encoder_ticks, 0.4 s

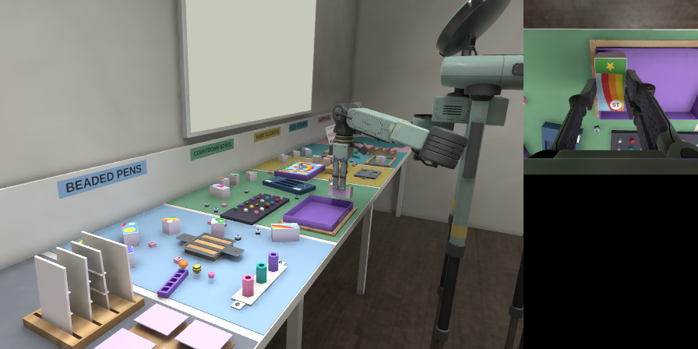R joints -104 97 72 136 72 98 146, 485 181 104, 0 0 -100, 0 100 0, 38. Torso joints 618. Base. Camera 147 1387 460, 47 -85 -26, -87 -48 1
867,3152,2863,3592,2864,3159,3705,38,618,0,0,2048

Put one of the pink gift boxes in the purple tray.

870,3124,2928,3617,2929,3131,3692,35,618,0,0,2048
